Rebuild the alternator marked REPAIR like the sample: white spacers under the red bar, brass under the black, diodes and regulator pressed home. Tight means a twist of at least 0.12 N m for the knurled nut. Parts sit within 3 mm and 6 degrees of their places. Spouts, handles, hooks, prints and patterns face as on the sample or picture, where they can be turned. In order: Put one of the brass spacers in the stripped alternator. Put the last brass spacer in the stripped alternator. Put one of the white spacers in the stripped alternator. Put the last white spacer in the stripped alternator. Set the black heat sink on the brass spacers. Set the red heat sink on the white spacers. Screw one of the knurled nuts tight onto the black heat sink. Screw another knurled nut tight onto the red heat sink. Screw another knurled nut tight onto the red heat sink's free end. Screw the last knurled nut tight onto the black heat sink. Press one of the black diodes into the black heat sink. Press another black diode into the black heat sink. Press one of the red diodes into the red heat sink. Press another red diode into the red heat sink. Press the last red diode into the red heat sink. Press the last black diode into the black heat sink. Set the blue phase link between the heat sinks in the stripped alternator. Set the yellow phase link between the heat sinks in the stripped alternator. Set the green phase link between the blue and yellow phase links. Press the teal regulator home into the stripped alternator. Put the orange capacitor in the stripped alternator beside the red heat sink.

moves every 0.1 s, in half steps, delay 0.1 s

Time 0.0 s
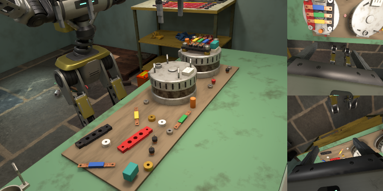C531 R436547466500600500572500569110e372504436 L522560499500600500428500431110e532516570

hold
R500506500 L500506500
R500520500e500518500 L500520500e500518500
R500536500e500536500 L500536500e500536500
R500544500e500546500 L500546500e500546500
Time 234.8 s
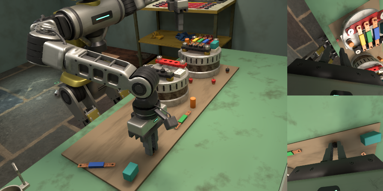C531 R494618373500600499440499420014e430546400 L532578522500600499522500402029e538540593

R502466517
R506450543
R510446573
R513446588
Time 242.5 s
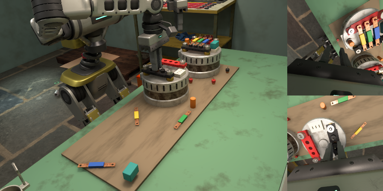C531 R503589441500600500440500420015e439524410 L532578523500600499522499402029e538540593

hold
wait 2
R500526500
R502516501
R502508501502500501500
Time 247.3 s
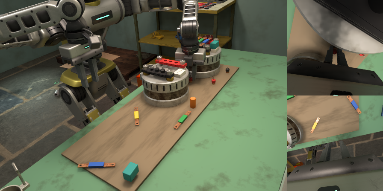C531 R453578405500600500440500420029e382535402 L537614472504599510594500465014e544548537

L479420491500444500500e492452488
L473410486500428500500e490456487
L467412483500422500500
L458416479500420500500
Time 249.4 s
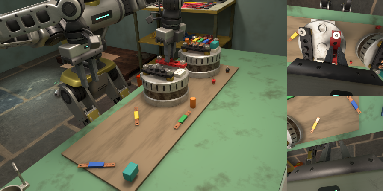C531 R453577406500600500440500420029e382535402 L515588460491599508570501571014e537533526

L500534503
L500538503
L500540503
L500540503505500504500
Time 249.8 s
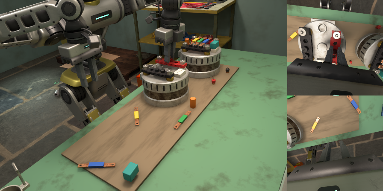C531 R453578406500600500440500420029e382535402 L515589460492599507570500572014e537533526

hold
hold
L500528503
L500518503502502501500
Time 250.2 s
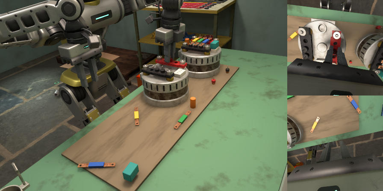C531 R453578406500600500440500420029e382535402 L515589460492599508569500572014e537534526

L500508503
L502500501
hold
hold
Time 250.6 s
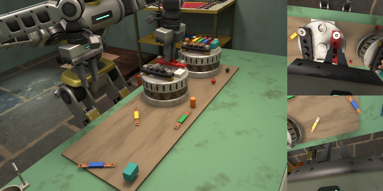C531 R453578405500600500440500420029e382535402 L515589460491599508570500571014e537534526

hold
hold
L502498501500498500510
L502498501500498500508
hold
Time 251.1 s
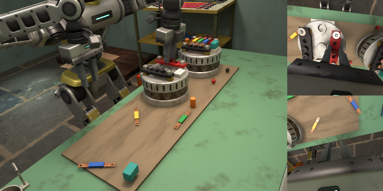C531 R453578405500600500440500420029e382535402 L516588460491599508569500572022e537533526

hold
L500492500
L500476500
L504462501
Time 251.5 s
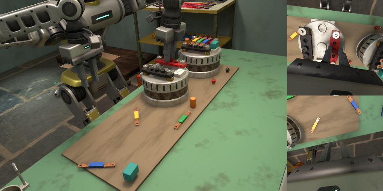C531 R453578405500600500440500420029e382535402 L516586461491599508569500572022e537532526

L514458501
L536468504498500499500
L560488505497500497500
L572510507497500495503
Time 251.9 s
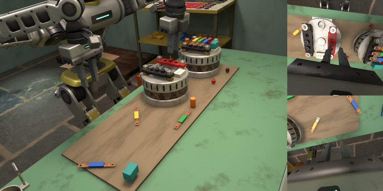C531 R453578405500600500440500420029e382535402 L523579461492599507569501572022e537530529

L572532507497500495500
L570550506495500496500
L573562506495500496500e513524516
L573568506497500495500e511528512
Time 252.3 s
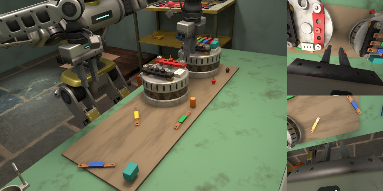C531 R453578405500600500440500420029e382535402 L541591463495600504570500572025e540535533

L575570507495500493500
L573570506494500495503
L570566506495500496500
L556558504497500495500
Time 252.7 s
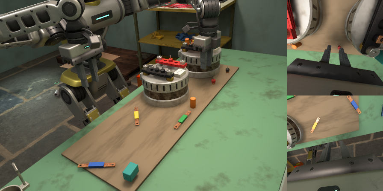C531 R453578405500600500440500420029e382535402 L554604464498600501570501572028e542543534

L534544502
L517528501
hold
hold
